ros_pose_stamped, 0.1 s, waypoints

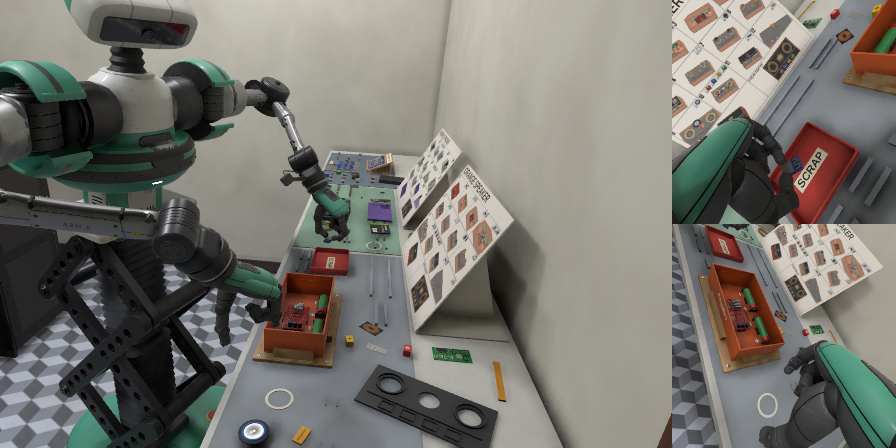R 474 -210 929, 0 1 -100, 47 88 1, 47, tips 15 5 124, 15 90 125, 6 43 74, -10 40 66, -21 39 60. L 373 292 866, -2 1 -100, -100 6 2, 4, tips 18 -33 106, 19 -59 108, 6 -45 63, -10 -43 56, -22 -42 51. Base. Camera 826 -699 1347, -38 85 -37, 90 42 5
right_pose: {position: {x: 0.4744, y: -0.2100, z: 0.9290}, orientation: {x: -0.240, y: -0.971, z: -0.004, w: 0.003}}
right_gripper: {position: 0.0469}
right_thumb: {thumb_x: 0.0151, thumb_y: 0.0046, thumb_z: 0.1245}
right_index: {index_x: 0.0150, index_y: 0.0896, index_z: 0.1250}
right_middle: {middle_x: 0.0062, middle_y: 0.0434, middle_z: 0.0742}
right_ring: {ring_x: -0.0097, ring_y: 0.0404, ring_z: 0.0664}
right_little: {little_x: -0.0211, little_y: 0.0387, little_z: 0.0600}
left_pose: {position: {x: 0.3733, y: 0.2917, z: 0.8659}, orientation: {x: 0.684, y: -0.729, z: -0.010, w: 0.005}}
left_gripper: {position: 0.0043}
left_thumb: {thumb_x: 0.0180, thumb_y: -0.0327, thumb_z: 0.1063}
left_index: {index_x: 0.0185, index_y: -0.0595, index_z: 0.1076}
left_middle: {middle_x: 0.0063, middle_y: -0.0446, middle_z: 0.0628}
left_ring: {ring_x: -0.0101, ring_y: -0.0433, ring_z: 0.0558}
left_little: {little_x: -0.0220, little_y: -0.0417, little_z: 0.0508}
base: {forward: 0.0000, left: 0.0000, turn_left: 0.000}

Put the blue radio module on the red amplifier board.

right_pose: {position: {x: 0.4747, y: -0.2105, z: 0.9283}, orientation: {x: -0.240, y: -0.971, z: -0.004, w: 0.004}}
right_gripper: {position: 0.0472}
right_thumb: {thumb_x: 0.0147, thumb_y: 0.0050, thumb_z: 0.1245}
right_index: {index_x: 0.0150, index_y: 0.0898, index_z: 0.1250}
right_middle: {middle_x: 0.0062, middle_y: 0.0440, middle_z: 0.0726}
right_ring: {ring_x: -0.0097, ring_y: 0.0405, ring_z: 0.0664}
right_little: {little_x: -0.0209, little_y: 0.0386, little_z: 0.0600}
left_pose: {position: {x: 0.3853, y: 0.1204, z: 0.8843}, orientation: {x: 0.565, y: -0.825, z: -0.005, w: 0.002}}
left_gripper: {position: 0.0000}
left_thumb: {thumb_x: 0.0182, thumb_y: -0.0358, thumb_z: 0.1041}
left_index: {index_x: 0.0192, index_y: -0.0553, index_z: 0.1053}
left_middle: {middle_x: 0.0063, middle_y: -0.0441, middle_z: 0.0635}
left_ring: {ring_x: -0.0104, ring_y: -0.0428, ring_z: 0.0559}
left_little: {little_x: -0.0213, little_y: -0.0410, little_z: 0.0514}
base: {forward: 0.0001, left: 0.0001, turn_left: 0.000}
